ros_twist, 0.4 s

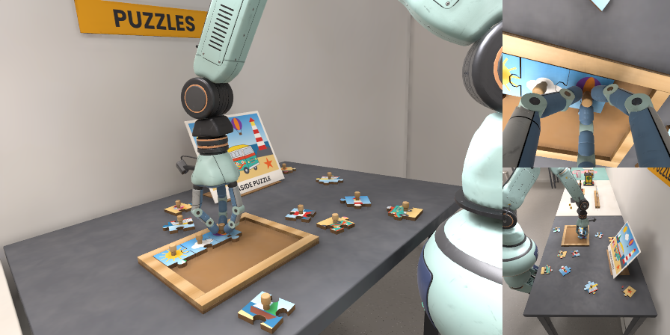R 435 35 32, 0 1 -100, -53 -85 -1, 14, tips 0 -14 146, 13 8 147, -13 8 146. Base. Camera 52 515 292, 51 -83 -23, -86 -51 -8

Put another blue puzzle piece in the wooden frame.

twist: {linear: {x: -0.021, y: -0.032, z: 0.076}, angular: {x: 0.00, y: 0.00, z: -0.04}}
gripper: {position: 0.035}
thumb: {thumb_x: 0.000, thumb_y: -0.022, thumb_z: 0.000}
index: {index_x: 0.017, index_y: 0.008, index_z: -0.001}
middle: {middle_x: -0.017, middle_y: 0.010, middle_z: 0.000}
cmd_vel: {linear: {x: 0.000, y: 0.000}, angular: {z: 0.000}}
